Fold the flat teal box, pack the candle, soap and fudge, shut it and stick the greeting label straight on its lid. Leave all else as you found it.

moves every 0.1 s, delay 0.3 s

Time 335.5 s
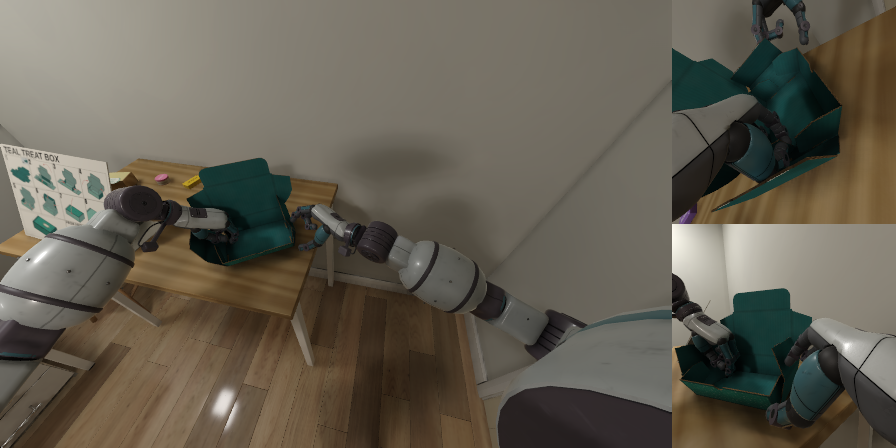C545 R470624366419559506468448579047t522512653i522604654m508554593e620623286 L408636367489598519412500452000t528432638i534414653m508445592e368600240 E476546

R481507516484494506500
R483509517482496502500i499500501
R485508516481497498500
R488507512484499492500t500501500
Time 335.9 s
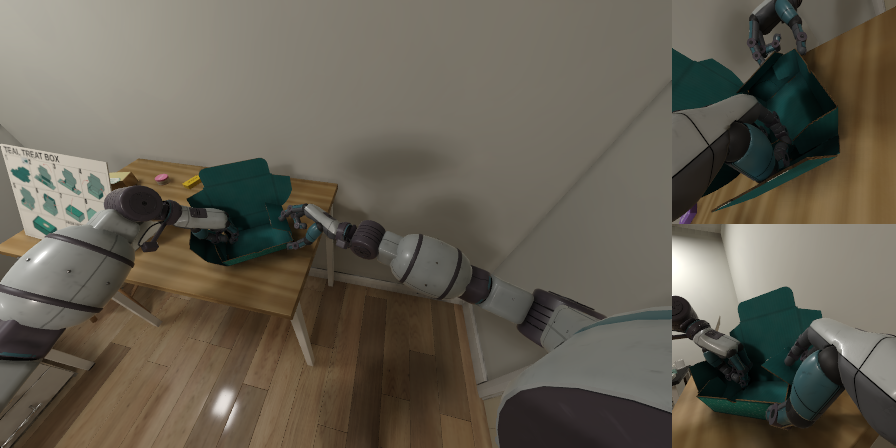C545 R463625369413549492467455583047t522512653i522604654m508554593e618615301 L408636367489598519412500452000t528432638i534414653m508445591e368600240 E476546

R491505508488501487500
R494504503494503483500t500502500m500500501
R496503501498503480500
R496503501500503479500 L499506500
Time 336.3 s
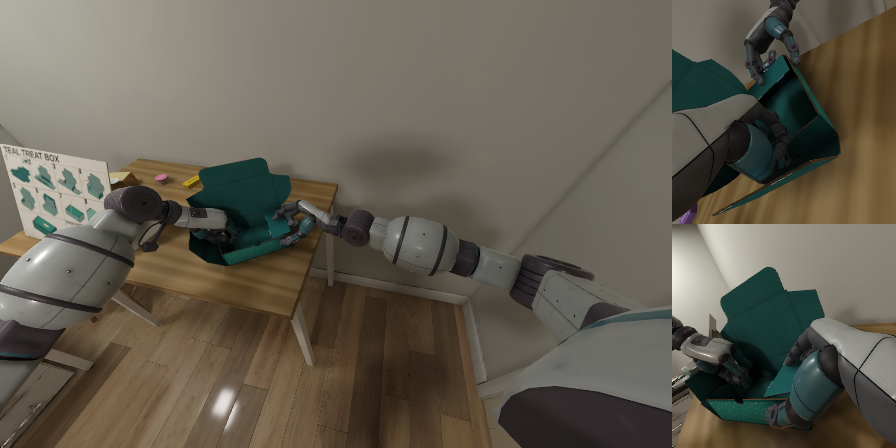C545 R458627374415549478464477590048t521511653i521604655m509554591e615608312 L408636367489598519412500452000t527432638i534414653m508445591e368600240 E476546

R496502501500502479500t499503500m500500503e484493518 L499504500
R497502500501501479500i500500499e483490520 L499503500498501500500
R498502500502501479500t499504500 L500502500
R498503499503501479500t499504499 L500500500
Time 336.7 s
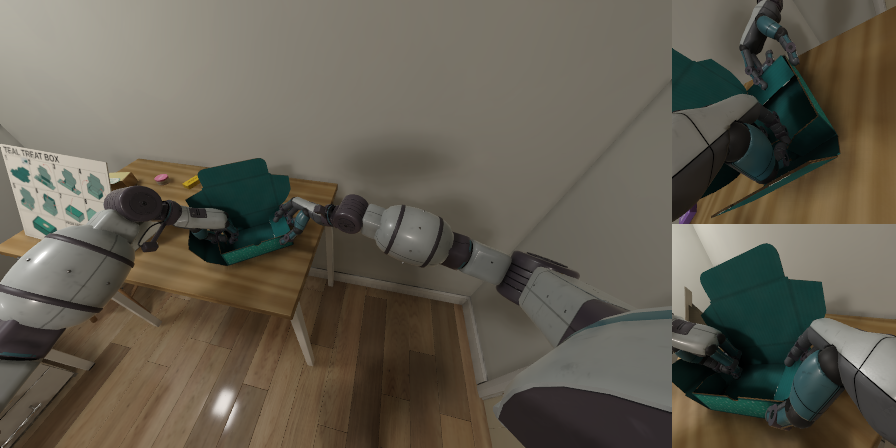C545 R458629374430568479463490593048t522511653i521604655m509554591e609608316 L408636367489598519413500451000t527432638i534414653m508446591e368600240 E476546

R498503499504500480500t498503499 L501499500
R498504499505500480500m500501502
R499505500506500480500i499500500m500501502
R499505500506500482500e478492517
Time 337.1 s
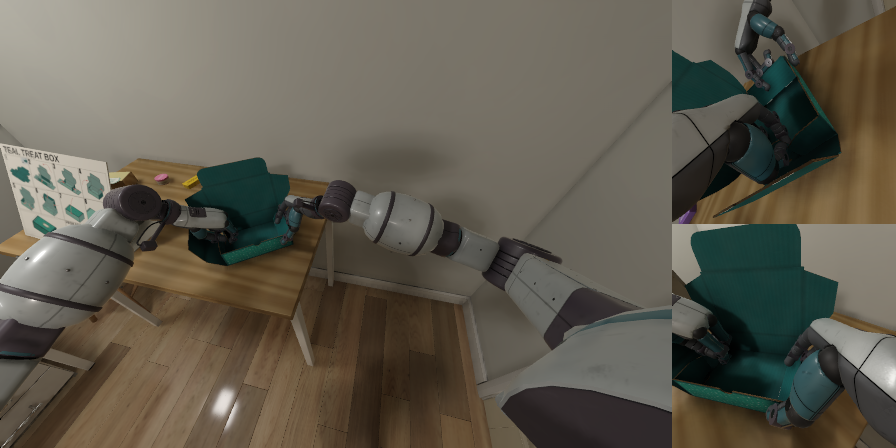C545 R458630374453586483463498593046t521513652i522604654m509554593e602604323 L408636367489598518412500452000t527432638i534414653m508446592e368600240 E476546

R499505500505500486500t500501500
R500504500503500491500t501501501
Ri498500500
R500503500t501501500
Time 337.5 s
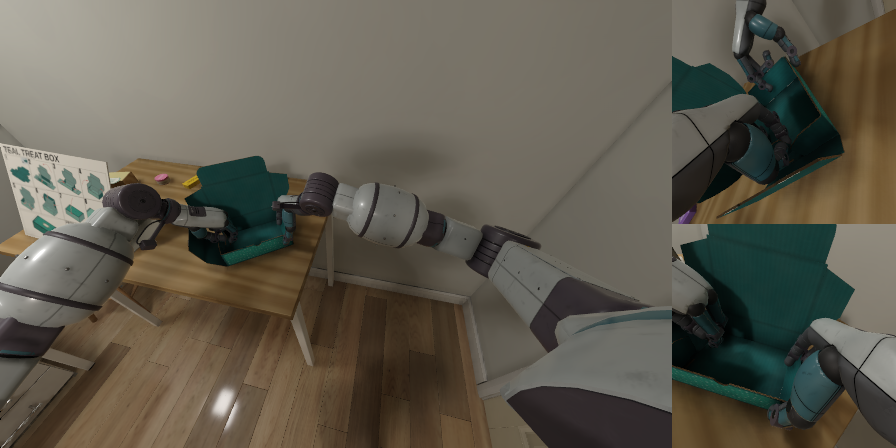C545 R459631375472595489463500593045t520513652i522604654m509554593e594601330 L408635367490598518412500452000t527432638i534414653m508446593e368600240 E476546

hold
hold
Ri499499500
R500506500501500497500t499500500
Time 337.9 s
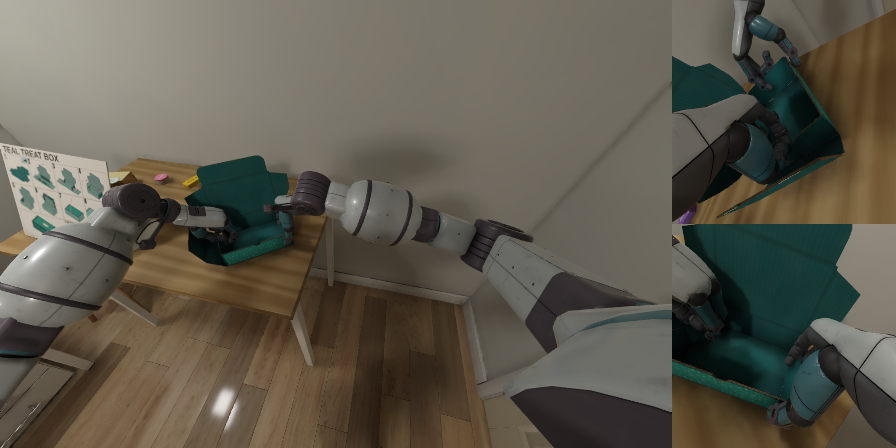C545 R459631375477597491463500593046t521513653i521604654m509554593e593600331 L408635367490598518412500452000t527432638i534414653m508446593e368600240 E476546

R501510500503497493500
R501510500504497489500
R501509500504498488500t498500501
R500508500504500488500m499500503
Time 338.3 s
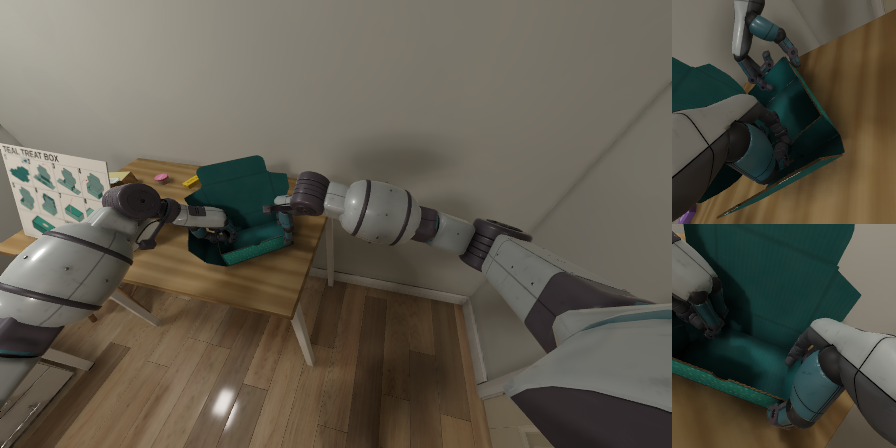C545 R460631375481598493461499592046t521513652i521604654m509554592e592600332 L408635367490598518412500452000t527432638i534414653m508446593e368600240 E476546

R500508500503500489500t500500501
R500507500503500491500t501500500
R500507500502500492500
R500507500501500494500t501500500
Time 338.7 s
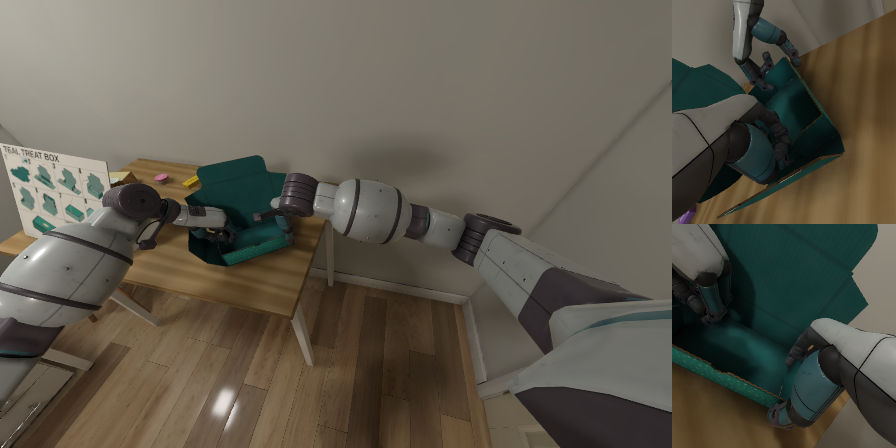C545 R461632375496600500460499591046t519512653i521604654m508554593e586598335 L408635367490598518412500452000t527432638i534414653m508446593e368600240 E476546

R500507500500500496500t501500500
hold
Rm500501502
Ri497500499
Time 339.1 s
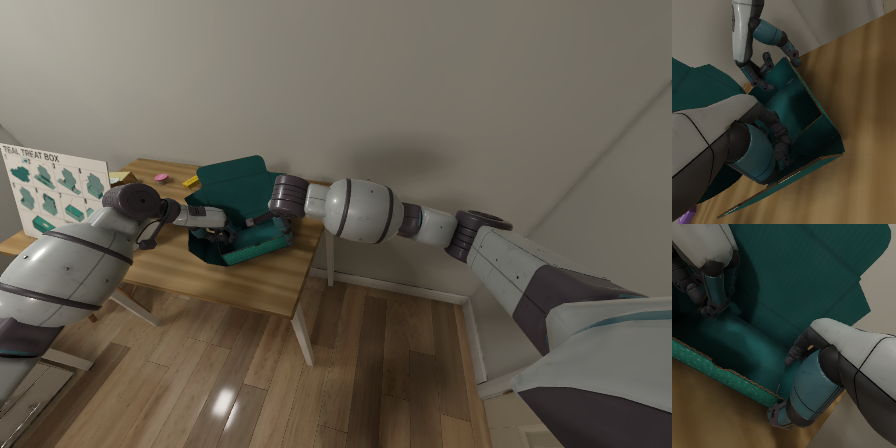C545 R461632376503600503459498591046t521512653i523603654m508554593e583597336 L408635367490598518412500452000t527432638i534414653m508446593e368600240 E476546

hold
R501511500498501498500
R501514500498501497500i497500500
R501516500 L500502501
Ri496500500
R501516500
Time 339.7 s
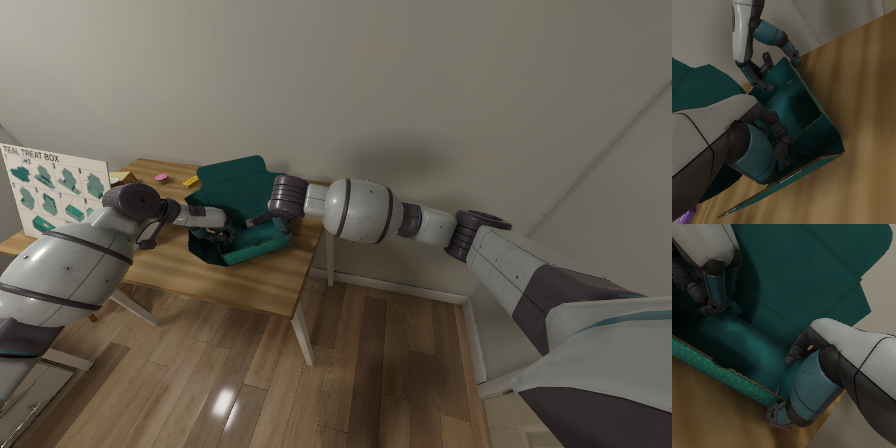C545 R461632376504600503459499591046t521512653i522603654m508554593e583597336 L408635367490598518412500452000t527432638i534414653m508446593e368600241 E476546

Ri496501499
Rt500501499
Ri495502499
hold
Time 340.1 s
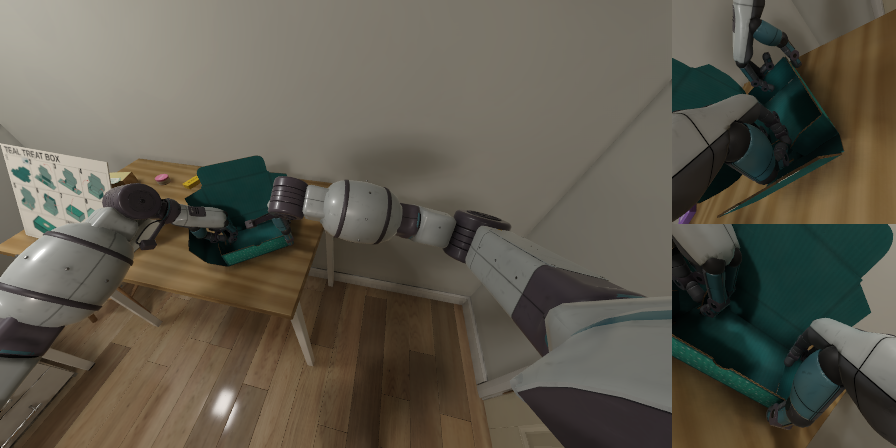C545 R461633376504600504459498591046t521512653i522603654m509554592e583598336 L408635367490598518412500452000t527432638i534414653m508446593e368600241 E476546

R502513499496501497500
R502508499495502497500
R501504498495502497500t501500500
R500500498496502497500
R499498498497501497500
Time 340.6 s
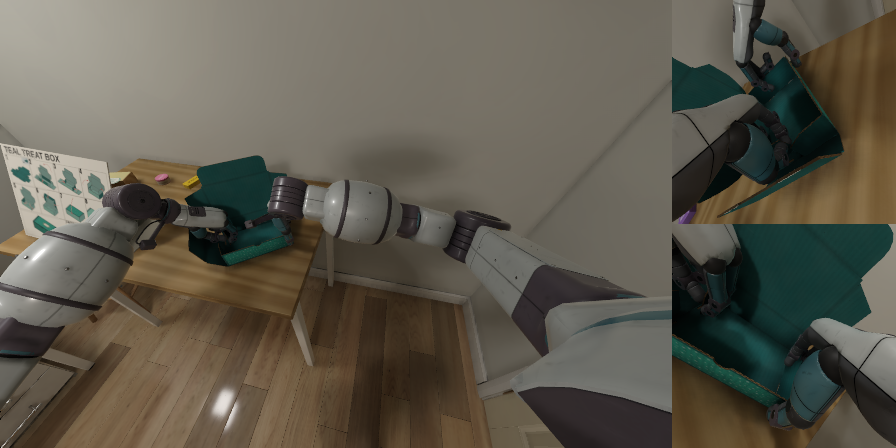C545 R461632375504600503459499591047t521512652i522604654m509555593e582597336 L408635367490598518412500452000t527432638i534414653m508446593e368600240 E476546

hold
Ri497499500
Rm500500499
hold
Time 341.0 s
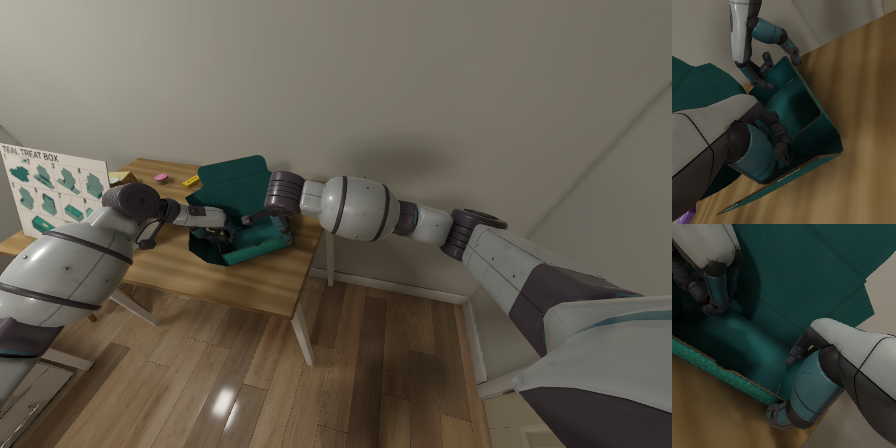C545 R461631374507600499460504592047t522512652i520605654m508555595e581597337 L408635367490598518412500452000t527432637i534414653m508446593e368600240 E476546

Ri498498500m500499499
Rm500499499
R500507500m500499499
R500515500i498498499
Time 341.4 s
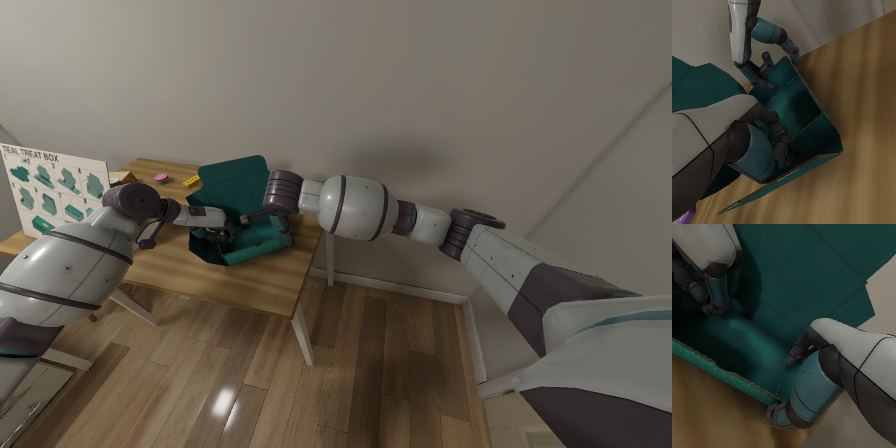C545 R461631374507600499460504592047t522512652i520605654m508555594e580597337 L408635367490598518412500452000t527432637i534414653m508446593e368600240 E476546

R501522499m500500499
R501527499i499499499
R501528499t499501501i500501500
R502527499
